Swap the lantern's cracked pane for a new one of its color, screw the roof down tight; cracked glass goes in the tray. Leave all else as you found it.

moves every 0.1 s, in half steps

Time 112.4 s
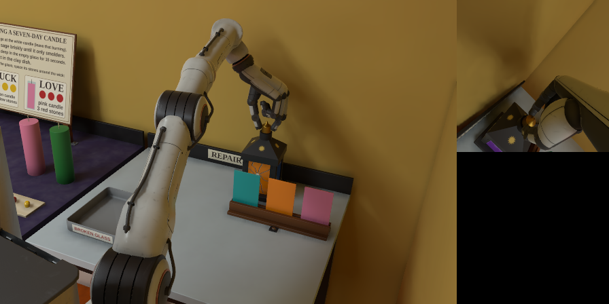C527 R536639578500600500599500483011t521543677i522589679m509562605r486557594l470555584e478593480

Rt501511497i502487496m500499495r500500496l500501496
R500498496500498500500t501515496i502484495l501501496
R500496496500492500500m500500495r500500496l501501496
R502496496502474501500t501515496i503484495m500500495r500500496l501501497
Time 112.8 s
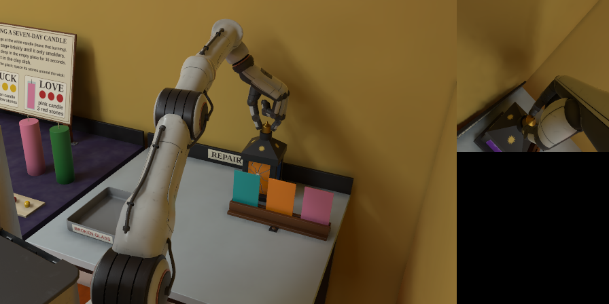C527 R536639578500600499599500488009t522544677i522587678m509562600r486557589l470557580e478591478

R502496496502456501500i503484495r500500496l501501497
R500496496502440501500m500500496r500501496l500501497
R500496496502430501500m500500496r500501496l500501497
R500496496504424500500
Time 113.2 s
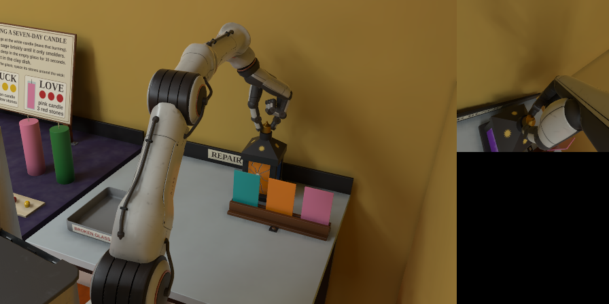C527 R536639578500600498594501535009t522544677i523587678m510562594r486558584l470558576e477577465

R500496496504420500500m500500496r499501496l500501497
R500496496504424502500
R502496496504434502500m500501497r499501497l500501498
R502496495504442502500
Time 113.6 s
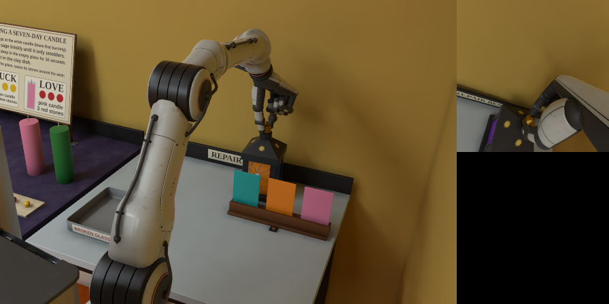C527 R536639578500600498562501579009t522544676i522588678m510562590r486558581l469559573e479570454

R500496496504448502500m500502498r500502499
R500496496504450502500
R502496496504450502500
R502496496504452502500r499502499
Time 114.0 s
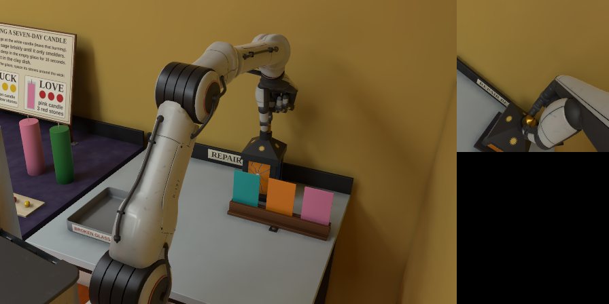C527 R536639578501600499532501595010t522544676i522588678m510564589r486560580l469559573e483570453

R500496496503450503500
R502496496501448503500
R502496496501446503500
R502496496501442503500
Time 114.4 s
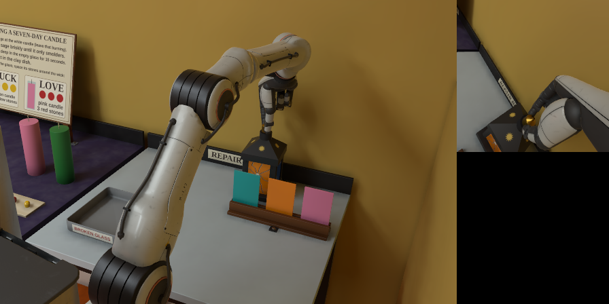C527 R536639578501600499488501599010t522545676i522588678m510564589r485561580l469559573e489575456

R502496496501436503500
R502494496501438503500
R502494496501450503500
R502494496501460503500
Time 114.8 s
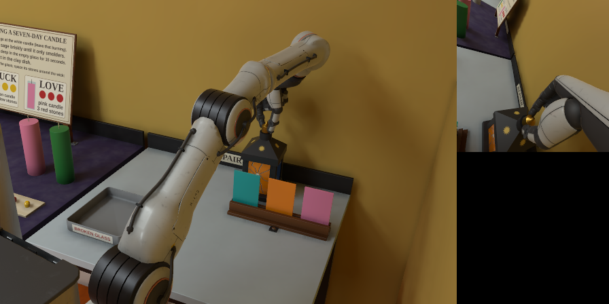C527 R536639578501600500449500586010t522544677i522588678m510564589r485561580l469559573e499587466

R502494496499466502500
R502496496499478502500
R500496496
hold
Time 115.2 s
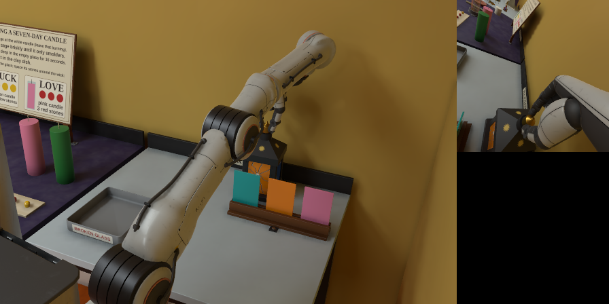C527 R536639578500600500438500578010t523544677i523588678m510564589r485561580l469559573e504598472

hold
Rt499512497i501487497
R500494496500502500500t500504499i501495499
R500496496500506500500t500499500i500501500l500500501
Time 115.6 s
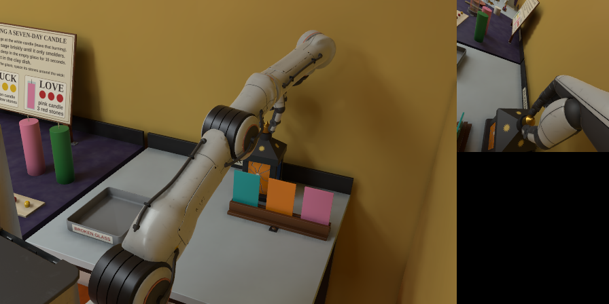C527 R536639578500600500439500579011t522544677i522589679m510564589r485561580l469559573e504598472

R499496497500512500500t500499500l500500501
R499496497500528500500t501498500i500501500l501500500
R499498497500540500500t501498500i500502500l501500500
R498498495501548498500t501496500i500504500
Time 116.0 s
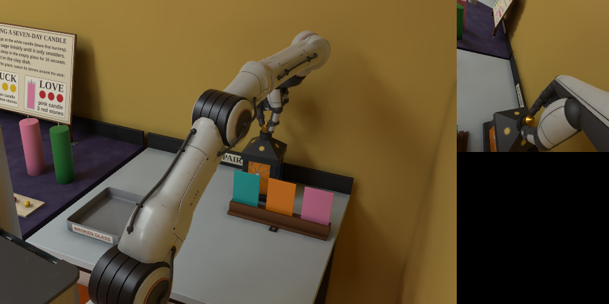C527 R536639578500600499459501591015t523541677i522591679m510564589r485561580l469560573e499587466

R499500497501556498500t500497500i500503499
R499498497503560499500m500500502r500499501l500499501
R499498497502560496500t499500500i499501500m500499508r501497504l501498505
R499498497502558496500m499499508r501495506l501497507
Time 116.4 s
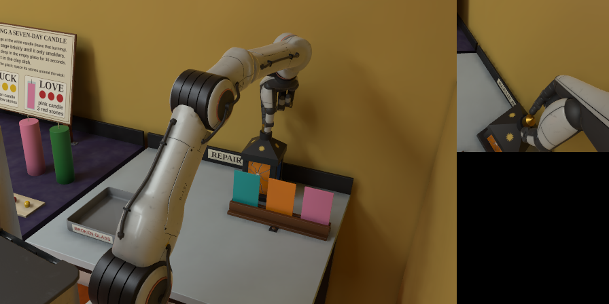C527 R536639578499600499502501600018t523539677i522594678m510563594r486559583l469558576e489575456

R499498497501552498500i499500500m499500507r500498509l501499505
R499498497501548498500t499500500m499502505l500501504
R499498497499548497500m500500503r500500503l501500502
R499498497499548497500m500500503r500500503l500500502
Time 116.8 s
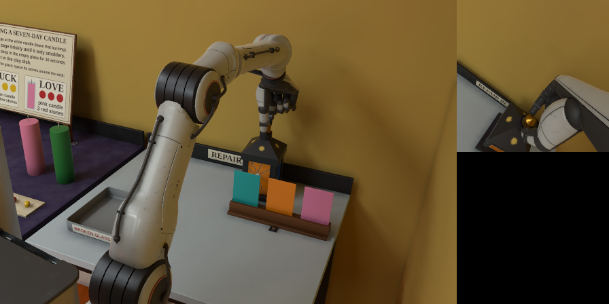C527 R536638578499600500539501592018t522539677i522594678m509563600r486557590l469557581e483570452

R499498497499550497500m500500503r500500503l500499502
R498498499499550497500m500500503r500500503
R499500497497554497500m500500503r500500502l501499502
R499500497497560497500
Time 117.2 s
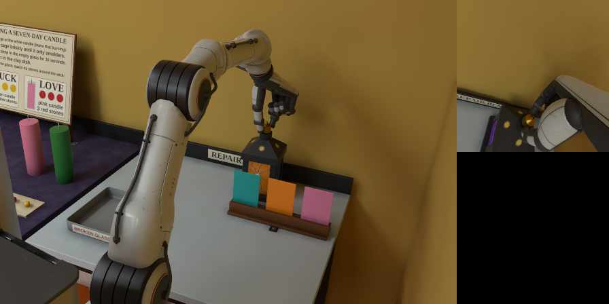C527 R536638578499600500572501569018t522539677i521594678m509563603r486557593l469556584e479569453

R498500499499572497500m500499502
R500500500499580497500l501499501
R500500500496580498500m500499502
R499500497496574498500
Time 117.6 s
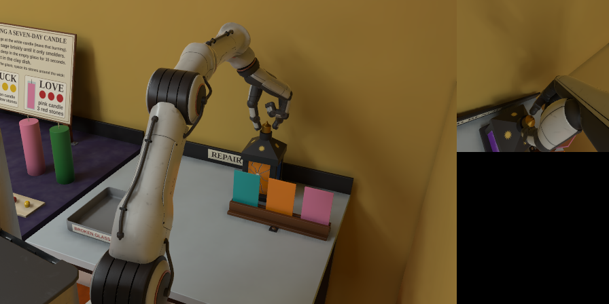C527 R536638578499600501598500518017t522539677i521594678m509562605r486557594l470555585e477576464

R499500497496562498500
R499500497496554500500
R499502497496540500500
hold
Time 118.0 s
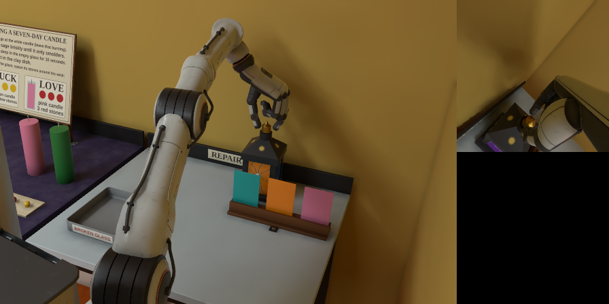C527 R536638578500600501598500483017t522539677i521594678m509562606r486557594l470555585e478591478

R498502495497504501500
hold
hold
R501498498t500506500i500495500
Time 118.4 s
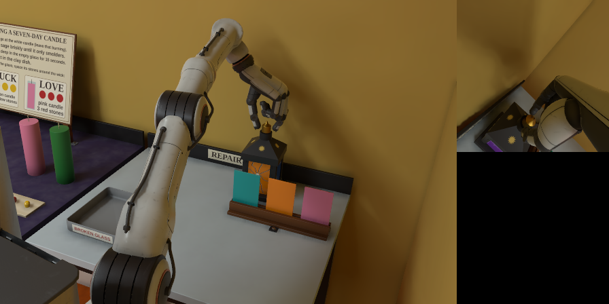C527 R536638578500600500598500482017t522539677i521594678m509562606r486557594l470555585e478593480

R501498498500498500500
Ri500494500
Rt499500500i501494500
Rt500503499i501496499m500500499
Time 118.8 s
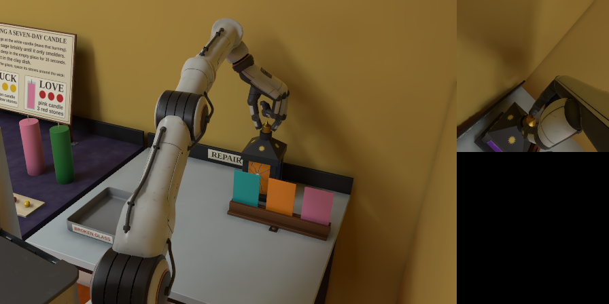C527 R536638578500600500598500483011t522543677i522589679m509562606r486557594l470555585e478593480

R500498496500498500500t500509497i501492497m500500496r500500497l500501497
R500498496500496500500t501516496i502487496m500499495r500500496l501500496
R500496496500492500500t501516496i502486496m500500495r500500496l501501496
R502496496500474500500m500500495r500500496l501501496
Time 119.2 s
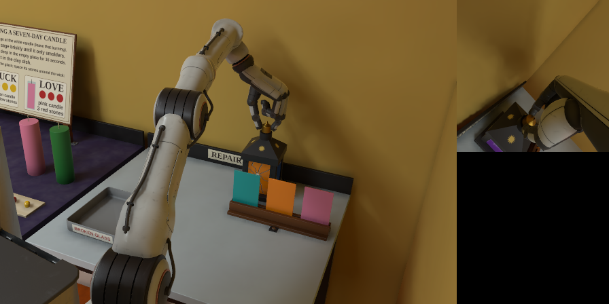C527 R536639578500600499599500489008t522545676i522588678m509562600r486557590l470556580e478591478

R502496496500456500500m500500495r500500496l501501496
R502496495502442501500m500500496r500501496
R502498495504430502500m500500496r500501496l500501497
R502498495504422500500m500500496r500501496l500501497
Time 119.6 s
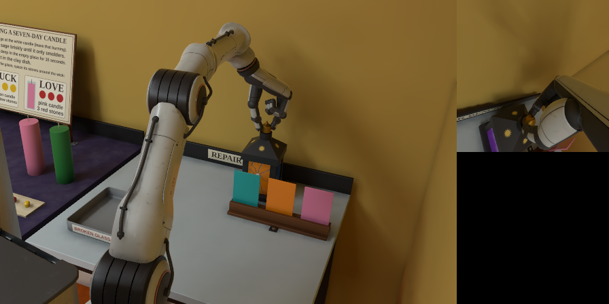C527 R536639578500600498593501536009t523545677i522588678m510562595r486557584l470557576e477577465

R500498496504422500500m500500496r499501496l500501497
R502496496504426502500i502486496m500501496r499501497l500501497
R502496496504432502500
R502496496504442500500t499514496m500502498r500502498l500501499
